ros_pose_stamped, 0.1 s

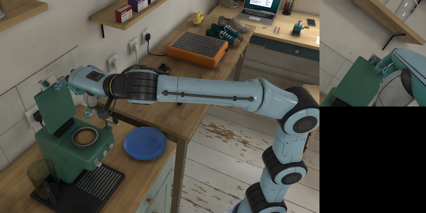R 499 636 406, 39 38 -84, 59 59 55, 68, tips 18 -3 148, 18 114 150, 7 52 88, -12 47 79, -26 46 71. Camera -158 582 930, 71 -23 -66, -29 -96 2
pose: {position: {x: 0.4985, y: 0.6363, z: 0.4055}, orientation: {x: 0.369, y: 0.885, z: 0.262, w: 0.111}}
gripper: {position: 0.0682}
thumb: {thumb_x: 0.0182, thumb_y: -0.0032, thumb_z: 0.1483}
index: {index_x: 0.0178, index_y: 0.1138, index_z: 0.1496}
middle: {middle_x: 0.0072, middle_y: 0.0517, middle_z: 0.0884}
ring: {ring_x: -0.0120, ring_y: 0.0473, ring_z: 0.0791}
little: {little_x: -0.0256, little_y: 0.0463, little_z: 0.0710}

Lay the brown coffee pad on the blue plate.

pose: {position: {x: 0.4904, y: 0.6299, z: 0.3852}, orientation: {x: 0.376, y: 0.902, z: 0.196, w: 0.085}}
gripper: {position: 0.0541}
thumb: {thumb_x: 0.0182, thumb_y: 0.0079, thumb_z: 0.1482}
index: {index_x: 0.0178, index_y: 0.1036, index_z: 0.1496}
middle: {middle_x: 0.0071, middle_y: 0.0522, middle_z: 0.0880}
ring: {ring_x: -0.0120, ring_y: 0.0472, ring_z: 0.0795}
little: {little_x: -0.0253, little_y: 0.0463, little_z: 0.0708}
